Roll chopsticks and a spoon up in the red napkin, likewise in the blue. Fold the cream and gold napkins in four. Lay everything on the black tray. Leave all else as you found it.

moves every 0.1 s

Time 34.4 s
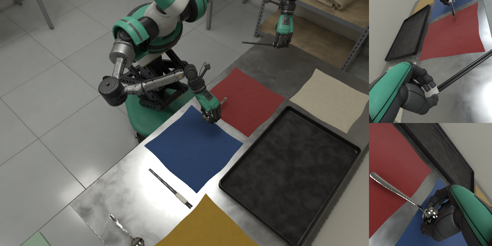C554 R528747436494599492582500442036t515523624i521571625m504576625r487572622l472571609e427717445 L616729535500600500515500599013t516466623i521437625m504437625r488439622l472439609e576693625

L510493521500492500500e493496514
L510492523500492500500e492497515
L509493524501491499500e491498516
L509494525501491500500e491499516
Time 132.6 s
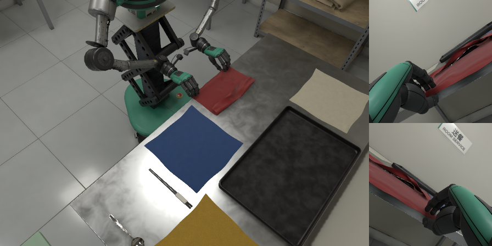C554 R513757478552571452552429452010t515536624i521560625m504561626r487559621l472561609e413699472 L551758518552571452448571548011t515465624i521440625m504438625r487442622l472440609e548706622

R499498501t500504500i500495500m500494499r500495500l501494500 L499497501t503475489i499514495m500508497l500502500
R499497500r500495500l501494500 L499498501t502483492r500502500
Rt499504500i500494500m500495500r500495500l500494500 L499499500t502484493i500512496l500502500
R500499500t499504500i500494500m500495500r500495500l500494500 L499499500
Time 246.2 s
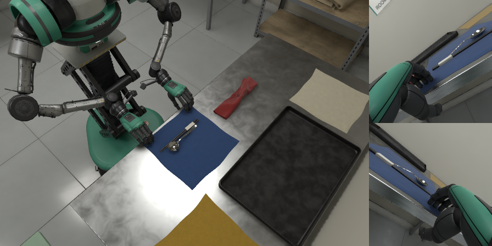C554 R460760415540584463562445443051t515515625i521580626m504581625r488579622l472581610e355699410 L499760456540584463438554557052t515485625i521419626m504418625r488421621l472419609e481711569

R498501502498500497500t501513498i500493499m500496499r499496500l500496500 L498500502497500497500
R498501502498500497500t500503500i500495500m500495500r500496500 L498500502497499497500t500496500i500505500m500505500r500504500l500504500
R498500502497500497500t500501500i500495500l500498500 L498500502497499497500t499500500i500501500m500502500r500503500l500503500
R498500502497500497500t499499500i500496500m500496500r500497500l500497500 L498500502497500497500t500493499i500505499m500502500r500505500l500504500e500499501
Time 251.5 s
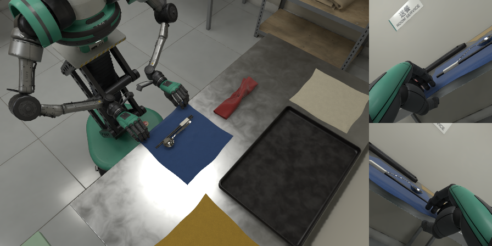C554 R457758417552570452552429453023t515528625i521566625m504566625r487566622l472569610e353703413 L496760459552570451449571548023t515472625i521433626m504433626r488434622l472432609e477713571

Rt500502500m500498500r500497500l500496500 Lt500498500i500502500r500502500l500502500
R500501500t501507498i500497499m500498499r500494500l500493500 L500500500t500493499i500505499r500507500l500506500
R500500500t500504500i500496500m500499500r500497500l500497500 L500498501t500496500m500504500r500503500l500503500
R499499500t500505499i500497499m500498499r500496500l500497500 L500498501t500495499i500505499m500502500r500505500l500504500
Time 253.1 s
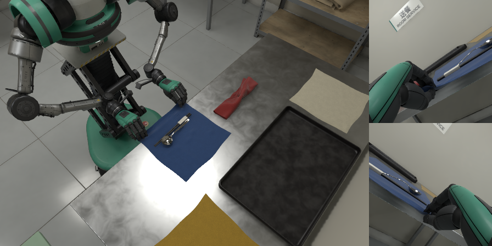C554 R456757418552571452552429452000t515540626i521552626m504550626r487547622l472549609e352703413 L495758459552570451448571548000t515453620i521442625m504444624r487446622l473444610e477713573

Rt500507498i500495499
Rt501518493i499489496m501494497 Lr500501500
Rt503528487i497484493m501492495
Rt504532485i497482492m501491495
hold
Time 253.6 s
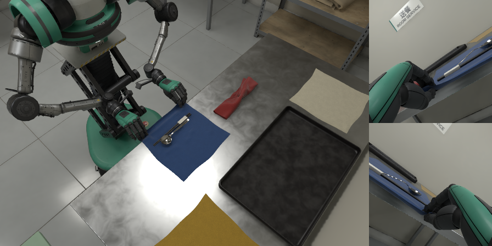C554 R456757418552571452552429452000t515544624i525549625m503549626r487547622l472549609e352703413 L495758459552570451448571548000t516452621i522442625m504444624r487447622l473445610e477713573

Ri494485493
Ri496483492m502491495
hold
L500500500
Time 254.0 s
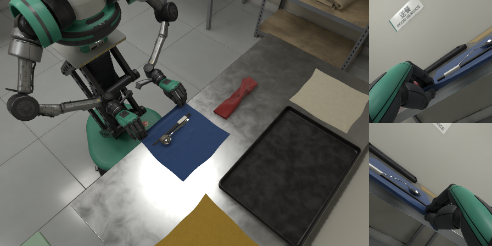C554 R456757418552571452552429452000t515545624i522550626m505549626r487547622l472549609e352703413 L495758459552570451448571548000t516452621i522442625m504444624r488447622l473445610e477713573

hold
hold
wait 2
R501494499502500502500 L501494499502500502500
R502488498504500504500 L502488499504500504500
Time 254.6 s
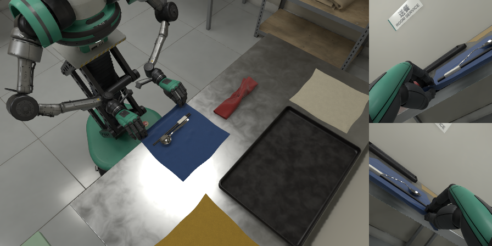C554 R457755417551573453553431451000t515545624i522550626m505549626r487547622l472549609e352702412 L496756459551572453447569549000t516452621i522442625m504444624r488447622l473445610e478712573

R503486497505500505500 L503486498505500505500
R503488497505500506500 L503487497505500506500
R504488496505500506500 L504487496505500506500
R504488496506500506500 L504487496506501506500
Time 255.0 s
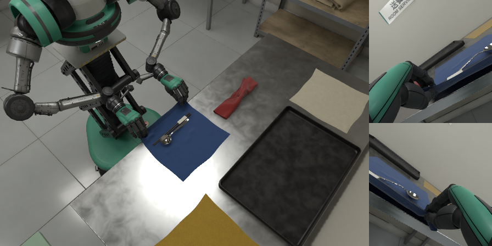C554 R458750416544580459559440446000t515545624i522551626m505550626r487547622l472549609e351699410 L497751458544580459441560554000t516452621i522442625m504444624r488447622l473445610e480710573

R505488496506500507500 L505487495506501507500
R506487495507499507500 L506488495507500507500
R507488493507499508500 L507488494507500507500
R508489492507500508500 L508488492507501508500
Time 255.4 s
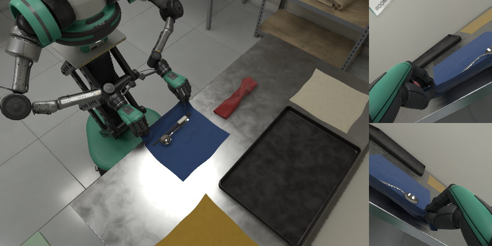C554 R460745414535588468565453440000t515545624i523551626m505549626r487547622l472549609e352695407 L499746456535588467436548560000t515452621i522442625m504444624r488447622l473445610e484708570

R509490491507500508500 L509491491508501508500
R510493491508500508500 L509494491508500508500
R510496491508500509500e513490493 L510496490508500509500
R511497490508500509500 L510497490508500509500
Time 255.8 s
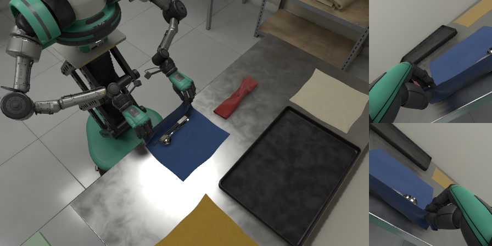C554 R464743410523595479570469436000t515545624i523551626m505550626r487547622l472549609e357691404 L503744452523595478430532564000t515452620i522442625m504444624r488447622l473445610e488707564

R512498490509500509500 L511498490509500509500
R512499489509500509500 L512499489509501509500
R512498489509500509500 L511499489508501509500
R511499490508500509500 L510499489508500509500i498516494
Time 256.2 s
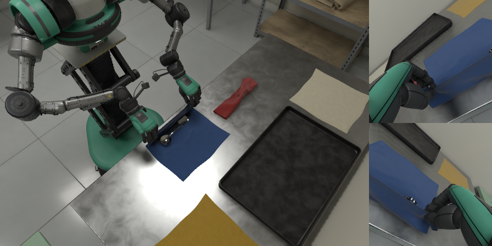C554 R468743407511599490573485433000t515545624i523551626m505550626r487547622l472549609e363688402 L507744448511599489428515567000t515452620i522442625m504444624r488447622l473445610e492705556

R510500490508500509500 L510500490508500509500
R509501491508500508500 L510501491508500508500m500505498l500501500
R509503492507500508500 L509503492507500508500e506494481
R509505492507500508500 L509505492507500508500r500501500
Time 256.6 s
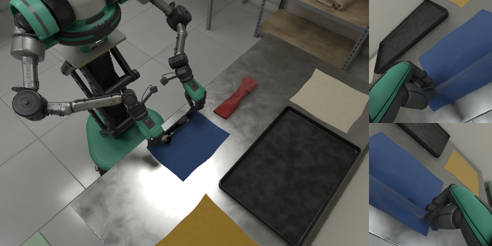C554 R473744403497600503574504432000t515545624i523552626m505550626r487547622l472549609e371687402 L512745444497600502427496568000t514452621i520442625m504445624r488447622l472446610e494703547

R508506492507500508500 L508507492507501507500
R508507492507500507500 L508507492507500507500
R508509493507500507500 L507509493507500507500t504483492
R507509494506500506500 L507509493506500506500
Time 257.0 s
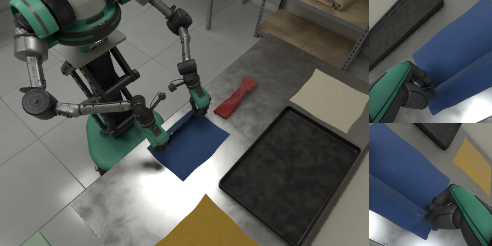C554 R475747400487598513572518433000t515545624i523552626m505550626r487547622l472549609e378687403 L514748442487598512428482567000t514452621i520442625m504445624r488448622l472446610e495701538

R504505497503500504500 L504505496503500504500
R501501499501500501500 Li500517494m501505498
Ll500501500
Lm500506497
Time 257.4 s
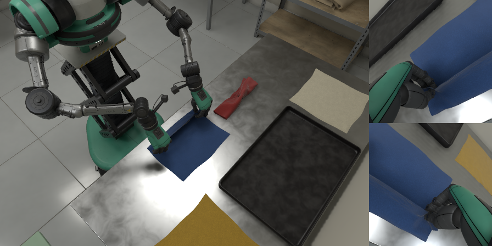C554 R476749400484597516572522434000t515545624i523552626m505550626r487547622l472549609e381687404 L515749441483598514429478566000t515452621i522443626m504444625r488448622l472446610e494701535

Lt503483491r500501500
hold
hold
hold
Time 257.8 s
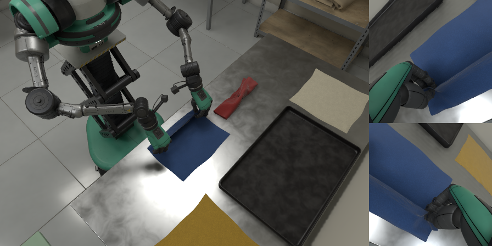C554 R476749400484597515572522434000t515545624i523552626m505550626r487547622l472549609e381687404 L515750441483598514428478566000t514451621i523443626m503445624r488449622l472447610e494701535

L500500500
R500501500498500498500t503524489i497484493m500492496r500501500l500501501 L501501500498500498500t503486494i497514495m501505498r500499500
R501502499496500496500t501512495i498491496m499496497r500503500l500503501e496499498 L501501499496500496500t502497499i498507497m501502499r500496500l500496500
R502501499496500495500t500495500i499502499m499506499r500511501l501506500 L501501499496500495500t501510503i499500499m501497501r500492500l500495500
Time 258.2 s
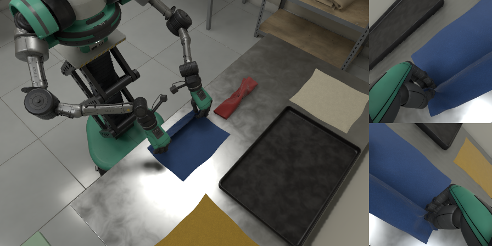C554 R477749399488599512573517433000t515545624i523553626m504550626r487549622l472551610e380687403 L516750440487599511428483567000t514452621i521443626m504444625r488447622l472445609e494702536

R502500498496500495500t500496500i498500499m499502499r500505500l500505500 L502501498496500495500t501513504i500499500l500495500
R503501498496500496500t501490501i498505499m500507500r500507499l499508500 L503501497496500495500t501518504i500495500m500494501r500492500l500494500
R504501497496500496500t501493500i499503499m500503500r500501499l500504500 L504501497496500496500t501509501i500497500m500498500r500497500
R505500496497500496500t501490500i499508499m500507500r500507500l500506500 L505500496497500497500t500507500i500494500m500495500r500495500l500493500
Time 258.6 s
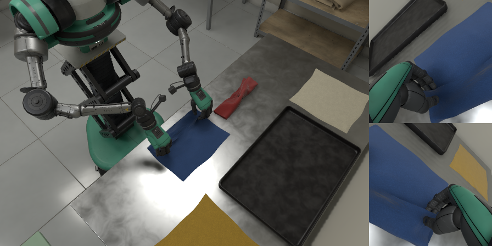C554 R479750398494600506573509433006t515536624i521557625m504557625r487557621l472559609e378687403 L517751439494600505427492568014t515468625i521440625m504439625r488439622l472438609e494703538

R504500495497500497500t500498500i500503500m500502500r500503500l500503500 L505500496497500497500t500500499i500499500m500499500r500499500l500497500
R504500495497500498500t500495500i500506501m500506500r500507500l500507500 L504500495497500497500t500505500i500494500m500494500r500494500l500494500
R505500495498500498500t500498500i501503501m500504500r500504500l500505500 L505500496498499498500t500501500i500498500m500498500r500498500l500498500
R506497493498500498500t500492500i500508500m500509500r500509500l500509500 L507498495498500498500t500506500i500494500m500494500r500494500l500494500
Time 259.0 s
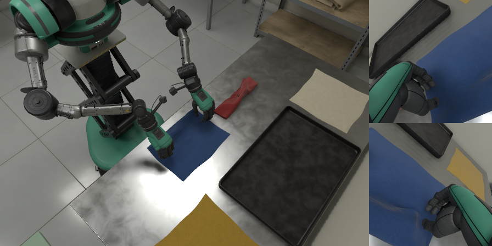C554 R481750395497600503574504432017t515531624i521563625m504563625r487564622l472566609e379688403 L520750437497600502427497568022t515471624i521435625m504435625r487434622l472433610e494703538

R506495492498500498500t500498500i500502500m500502500r500502500l500502500 L508495494498500498500t500502500i500498500m500498500r500498500l500498500
R507493491t500494500i500506500m500506500r500506500l500505500 L509493493t500506500i500494500m500494500r500494500l500494500
R508492490499500498500t500498500i500502500m500502500r500502500l500502500 L511492493499500499500t500502500i500498500m500498500r500498500l500498500
R508492489t500492500i500507500m500507500r500507500l500507500 L511492492499500499500t500506500i500494500m500494500r500494500l500494500
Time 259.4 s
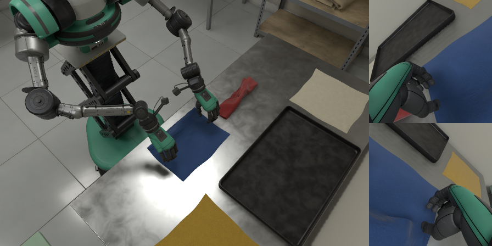C554 R484747391500600501574500432029t515525624i521569625m504569625r487570622l472571609e380687403 L524748434499600500427500568031t515476624i521430625m504430626r487429622l472428610e494702536

R508494489t500498500i500502500m500502500r500502500l500502500 L511494492499500499500t500502500i500499500m500498500r500499500l500498500
R509497490t500493500i500506500m500506500r500506500l501506500 L511497492t500506500i500495500m500495500r500495500l500494500
R509499490t500498500i500502500m500502500r500502500l501502500 L512499493t500502500i500498500m500499500r500498500l500498500
R509500489t500494500i500506500m500506500r500506500l500506500 L512500492t500505500i500495500m500495500r500495500l500495499
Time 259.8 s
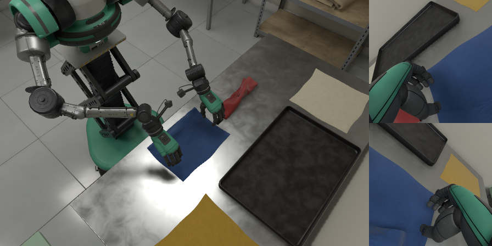C554 R488746386500600501574501433040t515520624i521574625m504574625r487575622l473577610e384686404 L529747430500600499427500568040t515481624i521425626m504425626r487425622l472423610e494700532

R509500488t500498500i500502500m500502500r500502500l500502500 L512500491t500502500i500498500m500498500r500498500l501499499
R509500488t500494500i500505500m500505500r500505500l500505500 L512500491t500505500i500495500m500495500r500495500l501495500
R510500489t500498500i500502500m500501500r500502500l500502500 L512500491t500502500i500499500m500499500r500499500l500498500
R510501488t500495500i500505500m500505500r500505500l500505500e513495503 L513501491t500505500i500495500m500495500r500495500l500495500
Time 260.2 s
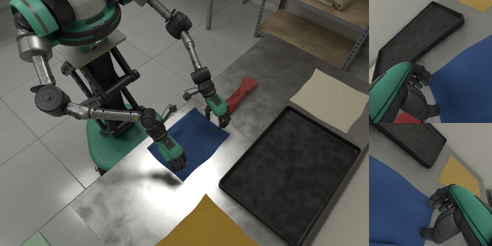C554 R492746381500600501574501433049t515515624i521579625m504579625r487579622l472581610e389686406 L535747427500600500427500568048t515485624i521421626m504421626r487421622l473418609e494698527

R510502488t500498500i500502500m500502500r500502500l500502499 L513502491t500502500i500498500m500498500r500498500l500499500
R510503487t500495500i500505500m500505500r500505500l500505499 L513503491t500505500i500495500m500495500r500495500l500495500
R510503488 L512503491l500497500
R506501492l500502500 L508502494
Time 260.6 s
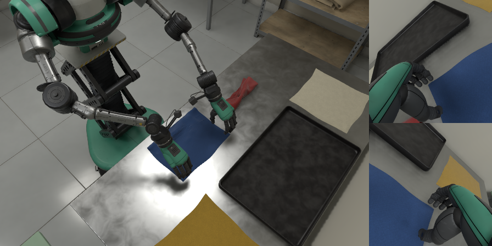C554 R497747376500600501574501433058t515510624i521584625m504584625r487585622l472587609e395684408 L540748423500600499427500568058t514490624i521416626m504416626r487416622l472413609e493695520

Rl500501500
hold
hold
hold
hold
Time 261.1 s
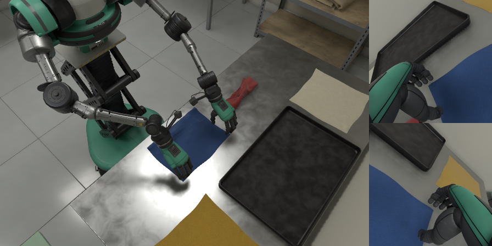C554 R497747376500600500574500433059t515510624i521584625m504584625r487585622l472587609e395684408 L540748423500600499427500568059t514490624i521416626m504416626r487415622l472413609e493695519

R500506501 L499505500
R499512502 L499511500
R498514502 L499513500
R498512501 L499511500
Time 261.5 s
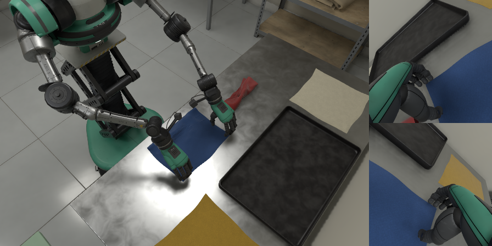C554 R496751376500600501574500433059t515510624i521584625m504584625r487585622l472587609e396686409 L540752423500600499427500568059t514490624i521416626m504416626r487415622l472413609e492696519

R498510501 L499509500
R499507501 L499507501
R500505501 L500505501
R500503501 L500503500
